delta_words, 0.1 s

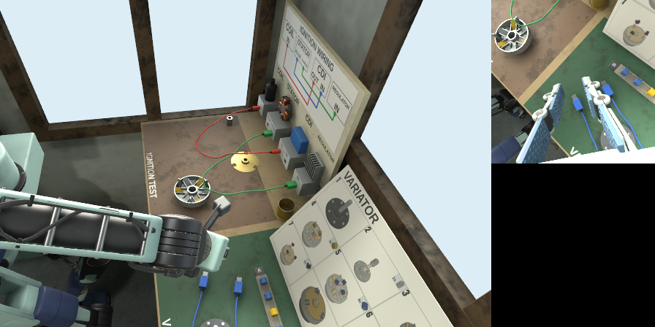R -14 656 367, 16 87 46, 95 0 -32, 34. Base. Camera 796, 6 72 69, 100 -9 0

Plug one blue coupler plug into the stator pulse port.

R left 10 down 34 near 23 tipaway 1 ccw 8 B500500500
